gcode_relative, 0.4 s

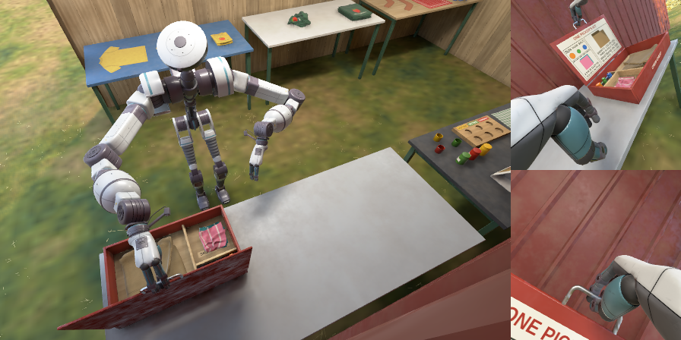R 1099 -353 506, 66 0 -75, 75 -1 66, 0, tips 22 53 152, 35 62 153, 7 61 151. L 596 182 191, 16 -11 -98, -82 53 -19, 44, tips 22 -26 153, 30 -90 155, 6 -90 155. Base. Camera 1424 -182 1369, -57 25 -78, 40 92 0

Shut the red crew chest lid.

T1 G91 G1 X-46.7 Y-0.2 Z5.4 A0.0 B-1.3 C0.0 S0.0
T1 M100 (thumb) 1.2 0.5 -0.7
T1 M100 (index) -0.1 -1.1 -0.5
